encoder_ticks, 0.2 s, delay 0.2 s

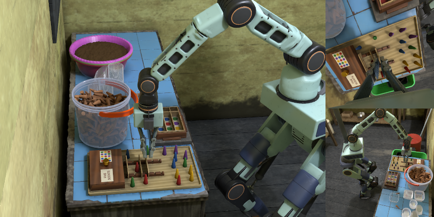R joints 3 50 -18 94 21 40 -95, 541 -144 77, -1 0 -100, -90 44 1, 8. Torso joints 264. Base. Camera 1174 1014 1109, -43 -72 -54, -87 49 3
2077,2616,1842,3117,2290,2503,964,8,264,0,0,2048

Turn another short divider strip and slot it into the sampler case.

2082,2631,1860,3102,2282,2497,936,9,264,0,0,2048
